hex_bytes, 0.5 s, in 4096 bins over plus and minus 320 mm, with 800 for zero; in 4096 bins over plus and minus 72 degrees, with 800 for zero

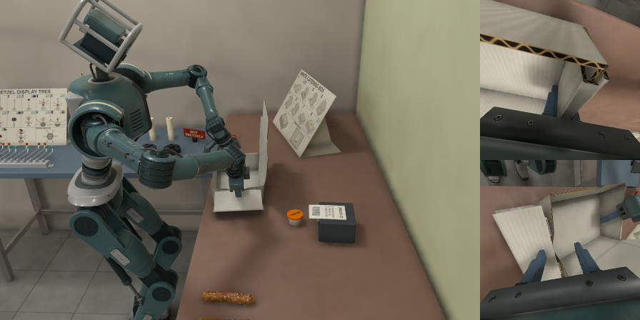R -41 781 1291, 3 83 55, -3 -55 83, 55. L -34 846 1556, 43 90 1, -1 0 100, 9. Base. Camera 872, -2 47 88, 100 4 0

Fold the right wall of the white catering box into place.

7FD8598809F873F7AA807803800807800800800F0C800800800
